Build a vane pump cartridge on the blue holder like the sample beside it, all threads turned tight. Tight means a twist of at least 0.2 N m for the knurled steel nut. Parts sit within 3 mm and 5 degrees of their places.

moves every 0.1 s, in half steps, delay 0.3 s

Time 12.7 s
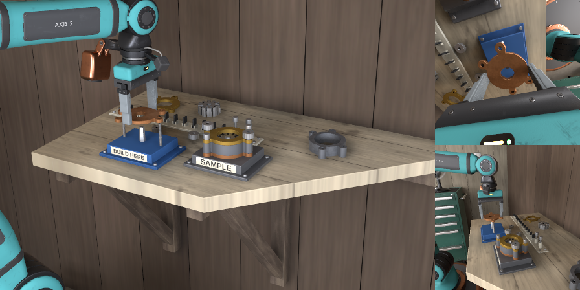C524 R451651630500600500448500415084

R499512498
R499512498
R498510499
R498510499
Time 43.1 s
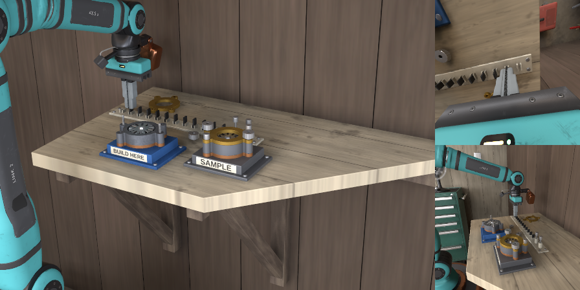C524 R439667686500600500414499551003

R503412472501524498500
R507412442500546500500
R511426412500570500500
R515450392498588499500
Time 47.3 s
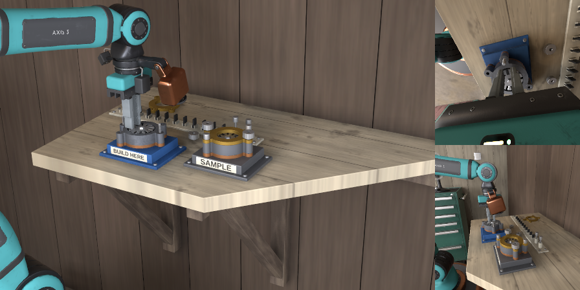C524 R446657633500600500551501586015

R498430568500432500500
R497456595502418501500
R496492609499410502500
R496518613501406502500
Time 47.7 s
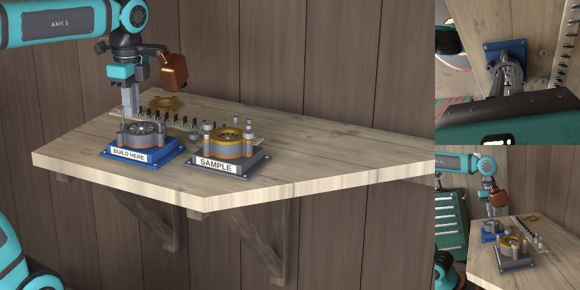C524 R446649635500600500537500593015

R495534611500404500500
R496540607502404501500
R494548608502404501500
R495554611502406501500
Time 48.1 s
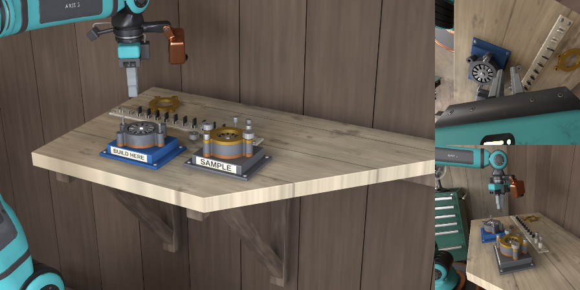C524 R445645652500600499488501599015

R495562602502416501500
R496568586502432501500
R497568559502452501500
R497560532502472501500
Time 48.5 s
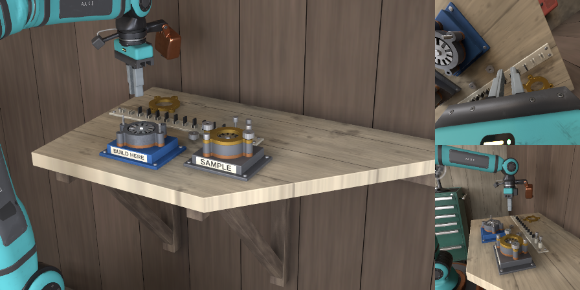C524 R445653670500600499437501578015

R499542512502486501500
R499522502
hold
hold
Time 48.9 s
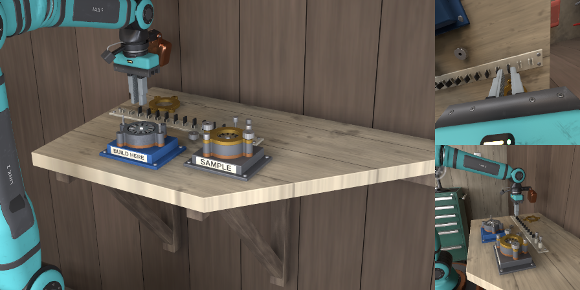C524 R444664683500600500415500553015

hold
R499498498500500500485
hold
hold
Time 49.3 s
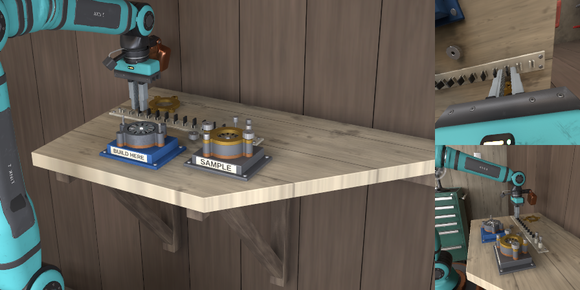C524 R445667683500600500414500551015

hold
hold
R501486498
R501466498
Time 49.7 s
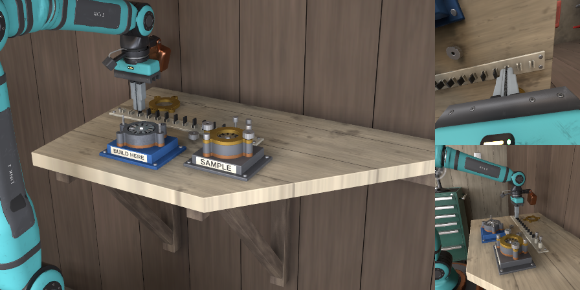C524 R444667683500600500414500551003

R501436498500502500500
R500410494500506500500
R499400467500520500500
R499408425500540500500
R500428386500562500500
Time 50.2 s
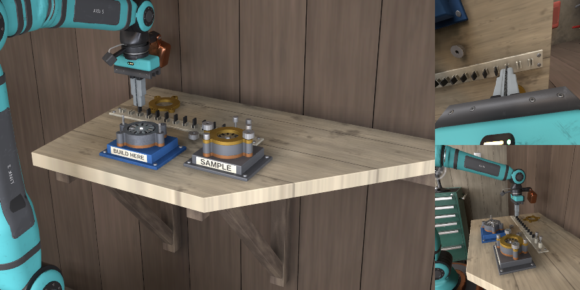C524 R445663683500600500414500551003

R501450364500578500500
R502468355498588499500
R502478354498590499500
R502482354498588499500
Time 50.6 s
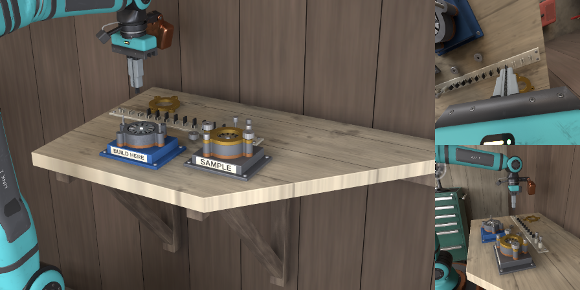C524 R445648673500600501425500566003

R502488354498582499500
R501506372498566499500
R500528401498546499500
R500546438498526499500
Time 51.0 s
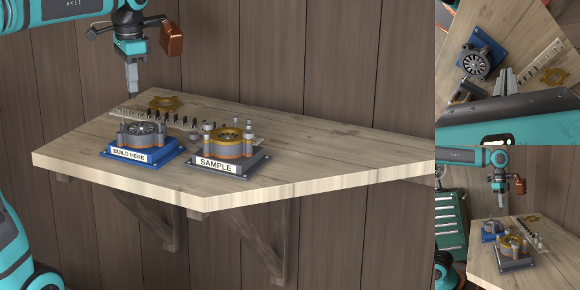C524 R445643649500600501467499595003

R501554467498512499500
R501544488
hold
hold
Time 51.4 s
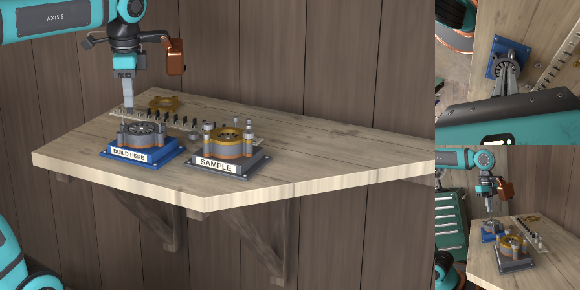C524 R445646631500600501499499600003

hold
hold
R501502498
R501506498
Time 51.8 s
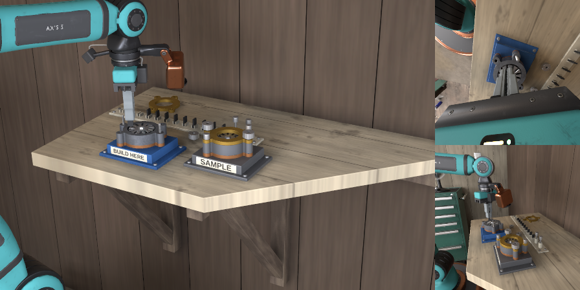C524 R445652630500600500500500600003

R499510498
hold
R498506499
R498506499
R501508498
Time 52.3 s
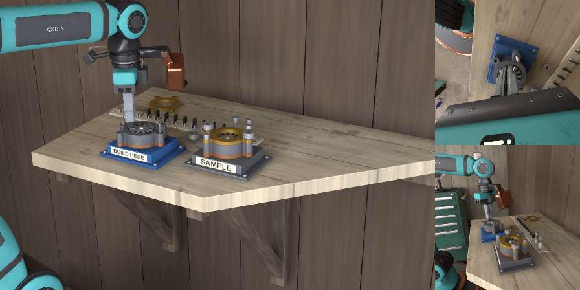C524 R445653630500600500500500600003

R501510498
R501512498
R501514498
R501514498
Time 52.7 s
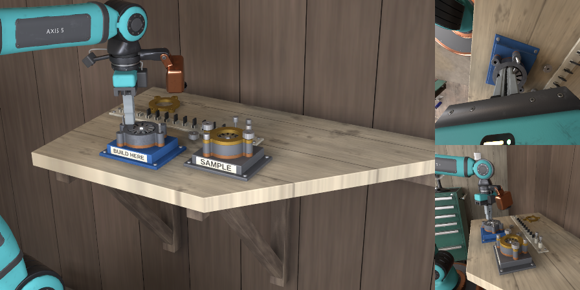C524 R445654630500600500500500600003

R501510498
hold
R498500499
hold
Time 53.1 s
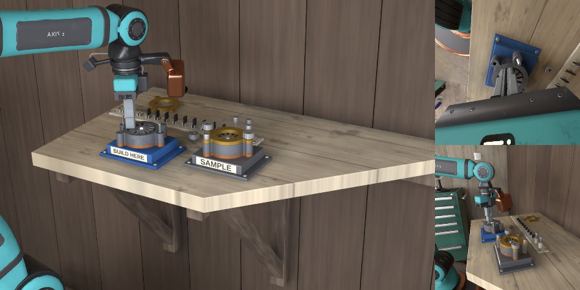C524 R445657630500600500500500600003

hold
hold
R501498498500500500512
hold
hold
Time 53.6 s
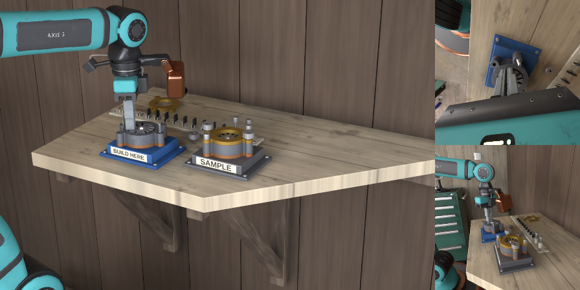C524 R445657630500600500500500600003

hold
R499494502
R499480510500494500500
R501468525500484500500
R506462555500470500500
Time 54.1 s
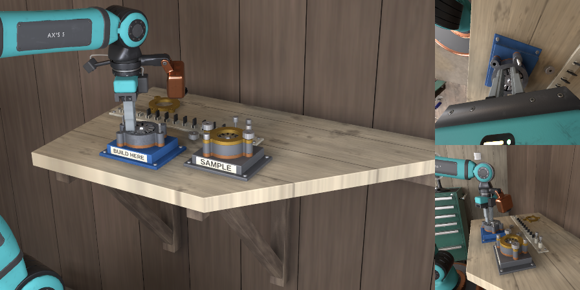C524 R445657630500600500500500600015

R508468587500456500500
R512480615500438500500
R514492634500424500500
R513504642502416501500
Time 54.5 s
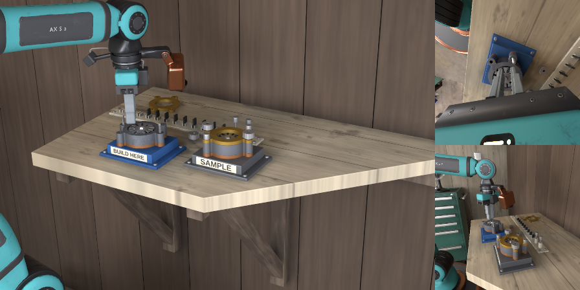C524 R445653634500600500493500600015

R513512642502414501500
R511528636502416501500
R511542621502426501500
R509560591502440501500
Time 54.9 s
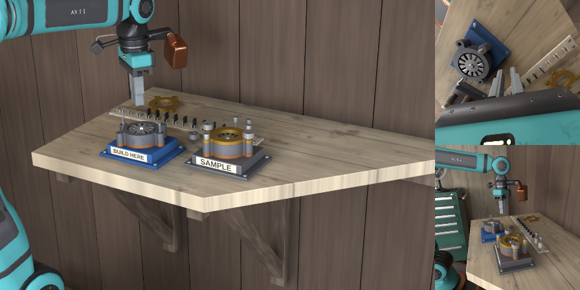C524 R448651655500600499455501589015

R505566559502458501500
R500562529502474501500
R499548510
R501528502502494501500
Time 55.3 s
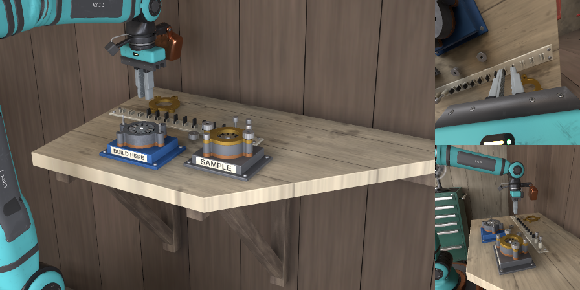C524 R450657676500600499421501561015

R501512498
hold
hold
hold
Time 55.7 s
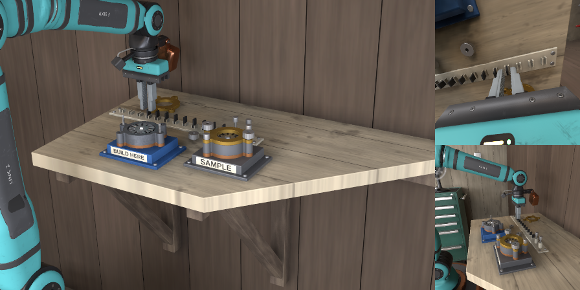C524 R450666680500600500414500551015

R498498499500500500485
hold
hold
R501498498
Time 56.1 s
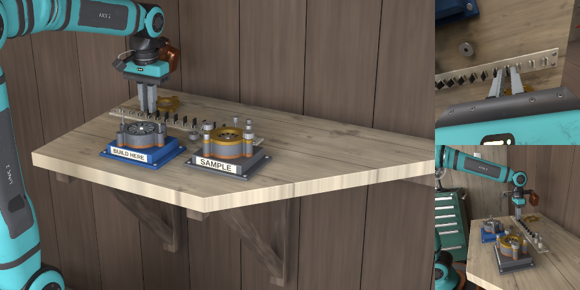C524 R450667679500600500414500550015

hold
R501484498
R499462498
R497434487500504500500
R497414472500508500500
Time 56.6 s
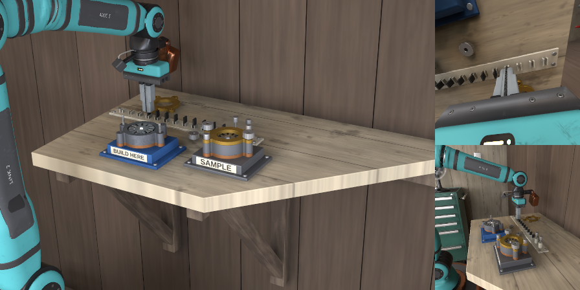C524 R451667680500600500414500550003

R494412438500518500500
R490426398500528500500
R488446366500538500500
R487464349498542499500
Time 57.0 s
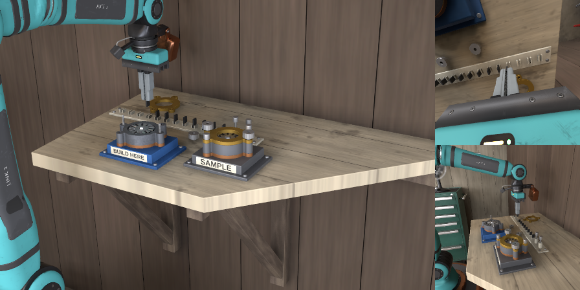C524 R450657677500600500415500553003

R487476347498544499500
R487484349498544499500
R488494360498540499500
R488506375498532499500
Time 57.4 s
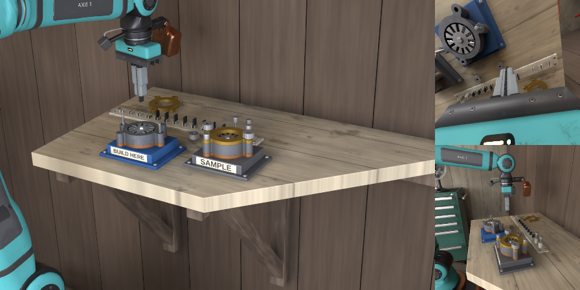C524 R448648656500600501428499570003

R490522406498524499500
R494532436498516499500
R497530464
R500518484
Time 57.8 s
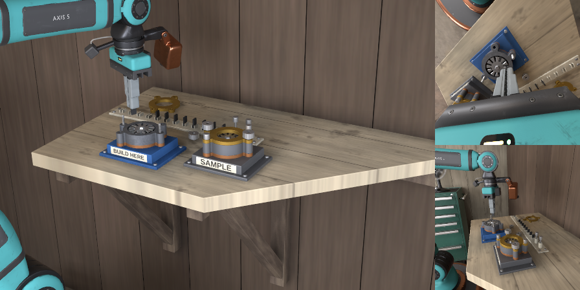C524 R446647633500600501445499584003

hold
hold
hold
hold
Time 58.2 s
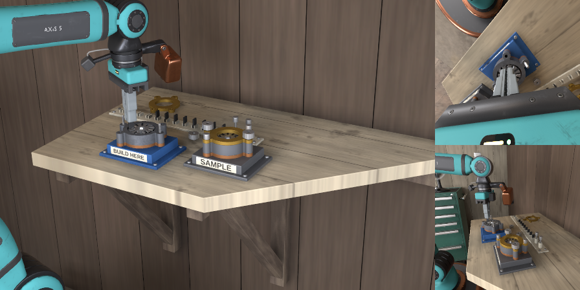C524 R446651627500600500450500586003

hold
R501500498
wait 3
R500500500
R501504498
R501508498
R501508498
R499506498
R499506498
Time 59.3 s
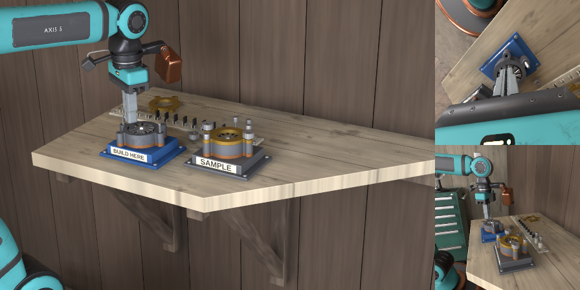C524 R446652627500600500450500586003

R499508498
R501510498
R501512498
R500514500
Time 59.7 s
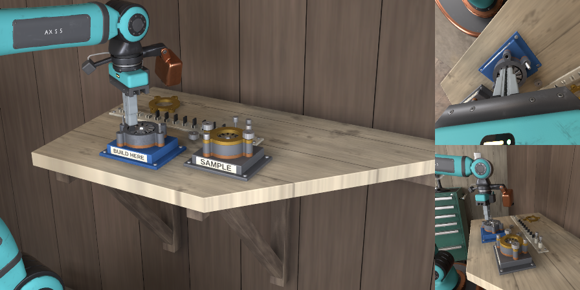C524 R446653627500600500450500586003

R500514500
R500512500
hold
hold
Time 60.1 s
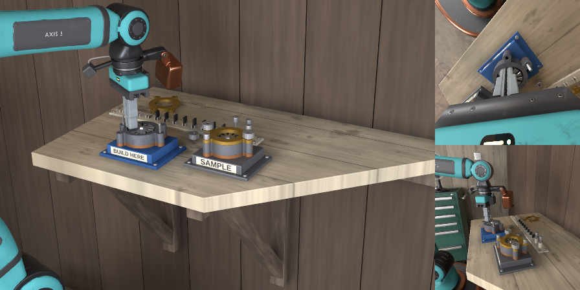C524 R446656627500600500450500586003

hold
R499498498500502500512
hold
hold
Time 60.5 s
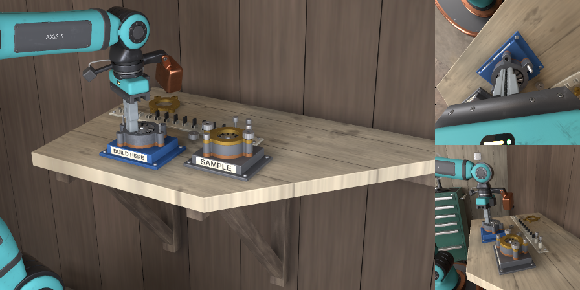C524 R446657627500600500450500586003

hold
hold
R501482498
R500460500
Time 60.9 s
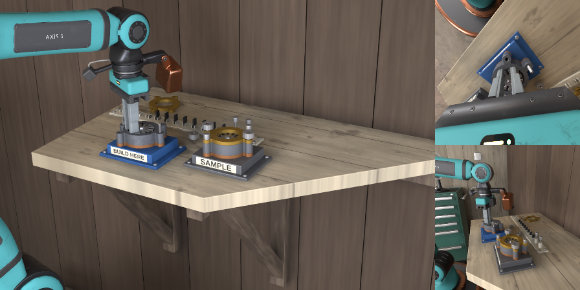C524 R446657627500600500451500587015

R504436516500496500500
R507426537500490500500
R515452576500478500500
R522490611500468500500
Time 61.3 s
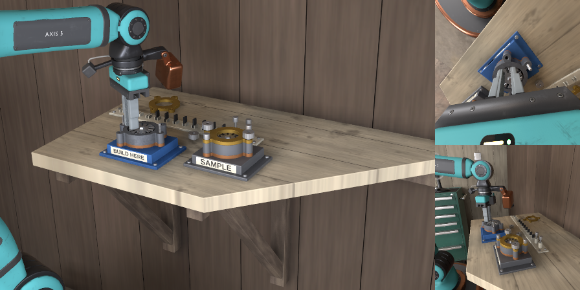C524 R446654627500600500450500587015

R530528636500460500500
R529548645500454500500
R530556643502452501500
R527558638502454501500
